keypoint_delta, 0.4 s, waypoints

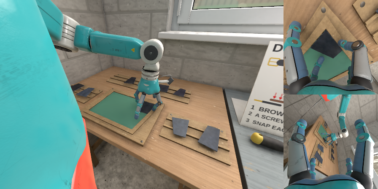R 262 108 -9, -84 7 54, 51 -27 82, 126, tips 0 -73 123, 72 0 123, 0 72 123, -72 0 123. L 21 290 341, -6 100 -5, 87 3 -49, 51, tips 0 31 123, 81 0 118, 0 -33 123, -81 0 118. Base. Head 54 34. Camera 314, 0 57 82, 100 0 0

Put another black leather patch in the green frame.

R500500500 L503474496523497531531503526t500500500i504500498m500500500r496500498 B500500500
